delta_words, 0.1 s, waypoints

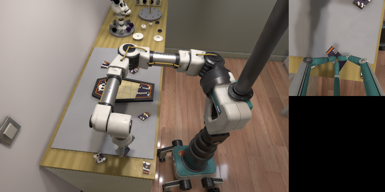R -106 844 322, -7 99 12, 84 12 -53, 5, tips 0 -8 198, 7 5 198, -9 5 198. Base. Camera 920, 0 80 60, 100 1 0

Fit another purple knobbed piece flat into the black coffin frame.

R right 10 up 1 away 105 tipaway 1 ccw 40 tipright 5 open 19t500520492i473484486m528484486 B500500500
